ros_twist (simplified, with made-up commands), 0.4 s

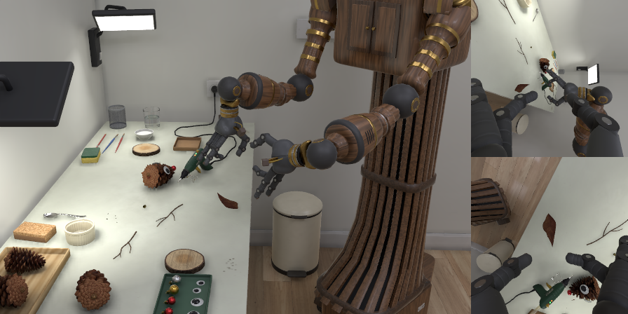R 563 -233 176, 0 -1 -100, 99 -17 0, 50, tips 0 -36 134, 23 103 129, 0 31 131, -23 100 132. L 675 9 278, 4 -94 -33, -16 -33 93, 47, tips 0 38 145, 23 -102 130, 0 -27 147, -23 -102 130. Camera 1637 986 860, -62 -68 -39, -74 67 0

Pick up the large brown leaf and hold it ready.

right_twist: {linear: {x: 0.004, y: 0.009, z: 0.002}, angular: {x: 0.00, y: -0.01, z: -0.01}}
right_gripper: {position: 0.045}
right_thumb: {thumb_x: 0.000, thumb_y: 0.008, thumb_z: 0.000}
right_index: {index_x: 0.000, index_y: -0.008, index_z: 0.006}
right_middle: {middle_x: 0.000, middle_y: -0.010, middle_z: -0.003}
right_ring: {ring_x: 0.000, ring_y: -0.004, ring_z: 0.002}
left_twist: {linear: {x: 0.000, y: -0.004, z: 0.004}, angular: {x: -0.04, y: -0.01, z: 0.01}}
left_gripper: {position: 0.036}
left_thumb: {thumb_x: 0.000, thumb_y: -0.009, thumb_z: -0.001}
left_index: {index_x: 0.000, index_y: 0.001, index_z: -0.002}
left_middle: {middle_x: 0.000, middle_y: 0.008, middle_z: -0.003}
left_ring: {ring_x: 0.000, ring_y: 0.001, ring_z: -0.002}
